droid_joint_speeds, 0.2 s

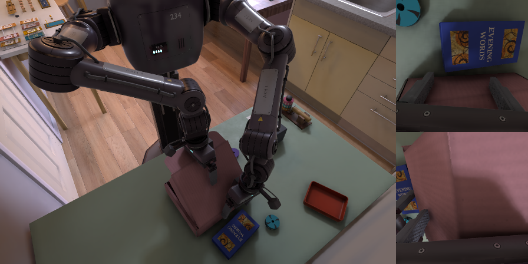R joints 107 17 -118 101 -61 2 71, 489 -35 141, 18 3 -98, -96 -20 -18, 109. L joints 89 8 -122 55 -46 23 -21, 618 28 50, 6 -27 -96, 19 -94 28, 90. Torso joints 759. Base. Camera 847 -185 805, -59 23 -77, 40 92 -3

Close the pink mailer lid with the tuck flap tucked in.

[0.12, 0.13, 0.08, 0.29, -0.06, -0.08, 0.12, 0.02, 0.00, 0.01, 0.00, 0.01, 0.00, -0.01, 0.00, 0.18, 0.001, 0.000, 0.000, 0.00]
